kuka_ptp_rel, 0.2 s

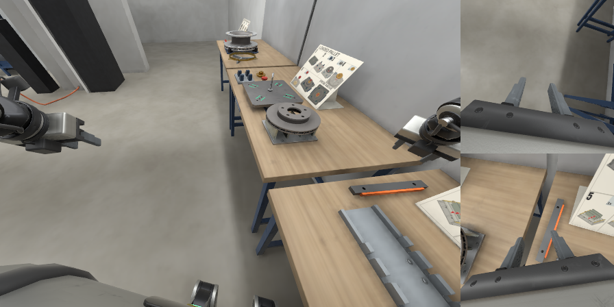R joints 49 58 -39 100 -141 94 65, 525 -430 192, 42 -38 -82, -67 -75 0, 54. L joints 76 112 -74 134 -109 66 51, 338 454 231, 50 21 -84, 38 -93 0, 46. Torso joints 432. Base. Head 11 46. Camera 119 16 503, 68 14 -72, 20 -98 0

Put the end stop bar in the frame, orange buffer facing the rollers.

R: PTP_REL {A1 0.81, A2 -0.48, A3 0.03, A4 -1.10, A5 -0.65, A6 1.36, A7 1.16}
SET_base({forward 0.3, left 0.1, turn_left -0.01})
